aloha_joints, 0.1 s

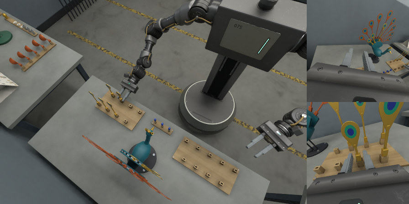R joints -8 51 -19 93 18 -9 -129, 556 -522 47, 97 -6 -21, -7 -100 0, 30. L joints 97 58 -112 130 5 -43 -89, 596 192 346, 86 -46 -20, -47 -88 0, 30. Torso joints 693. Base. Camera 877 -59 1031, -36 -24 -90, -49 87 -4
[1.689, 1.007, -1.947, 2.271, 0.091, -0.757, -1.552, 0.28, -0.134, 0.889, -0.331, 1.629, 0.311, -0.156, -2.257, 0.28, 0.693, 0.000, 0.000, 0.000]

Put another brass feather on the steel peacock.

[1.689, 1.007, -1.947, 2.271, 0.091, -0.756, -1.553, 0.28, -0.124, 0.887, -0.334, 1.622, 0.305, -0.157, -2.257, 0.28, 0.693, 0.000, 0.000, 0.000]
